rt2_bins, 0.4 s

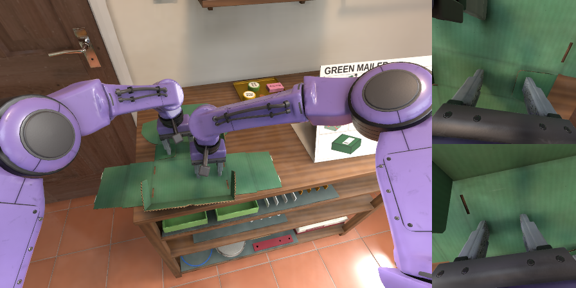R 501 -37 15, 1 0 -100, 0 100 0, 55. L 600 46 28, 0 -7 -100, 0 100 -7, 70. Base. Head -7 48. Camera 124 -11 560, 67 -9 -74, -13 -99 0

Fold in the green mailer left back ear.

0 128 128 128 128 128 128 104 128 138 150 128 128 128 65 128 128 128 128 128
